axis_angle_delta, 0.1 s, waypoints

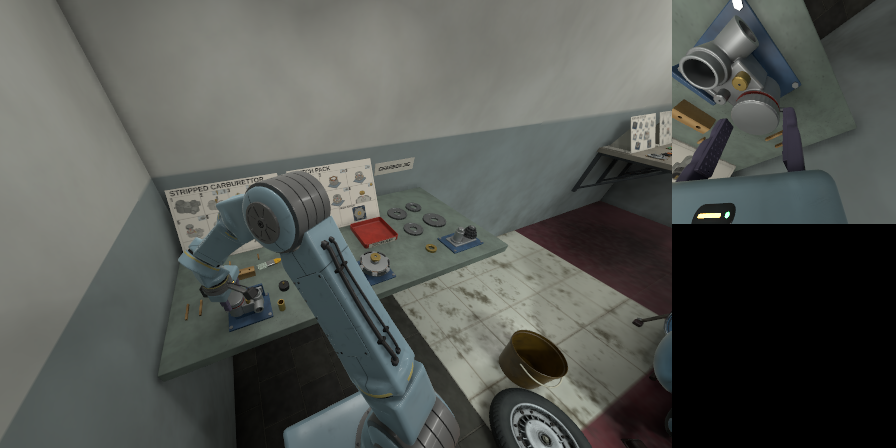R 482 292 899, 0 0 -100, -92 39 0, 62. Camera 20 151 1468, 74 -31 -60, -38 -92 0

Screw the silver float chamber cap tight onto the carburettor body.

position: 0.0 -0.8 0.0; rotation: 0.00 0.00 1.00 16.0
